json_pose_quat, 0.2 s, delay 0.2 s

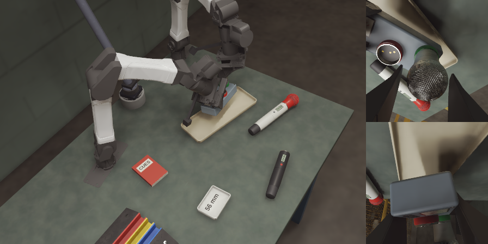R 340 17 938, 20 59 -78, -98 12 -17, 62. L 333 126 997, 20 -6 -98, -20 97 -10, 64. Camera 704 -859 1960, -32 57 -76, 91 42 -7
{"right": {"position": [0.340, 0.017, 0.938], "rotation": [0.292, -0.645, 0.689, 0.154], "gripper": 0.062}, "left": {"position": [0.333, 0.126, 0.997], "rotation": [0.095, -0.106, 0.989, -0.042], "gripper": 0.064}}

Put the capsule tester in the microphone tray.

{"right": {"gripper": 0.052}, "left": {"position": [0.335, 0.129, 0.998], "rotation": [0.070, -0.486, 0.868, -0.073]}}
